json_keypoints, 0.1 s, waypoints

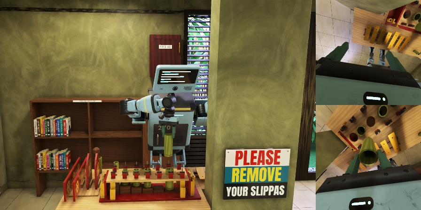R 541 -67 1080, -1 0 -100, -41 -91 0, 51. L 430 266 1233, 0 0 -100, 0 -100 0, 110. Base. Camera 2142 -248 1538, -98 7 -17, 7 100 1
{"right": {"points": [541.6, -66.2, 1200.2, 555.5, -34.3, 1080.1, 526.4, -98.8, 1080.4]}, "left": {"points": [430.3, 265.9, 1353.4, 430.3, 200.8, 1233.5, 430.0, 330.8, 1233.3]}, "base": [0.0, 0.0, 0.000]}

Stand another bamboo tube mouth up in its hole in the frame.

{"right": {"points": [582.5, -16.0, 1210.6, 596.4, 10.3, 1090.5, 567.8, -42.3, 1090.6]}, "left": {"points": [430.0, 266.0, 1353.5, 430.1, 200.7, 1233.6, 429.8, 330.7, 1233.3]}, "base": [0.2, 0.0, 0.000]}
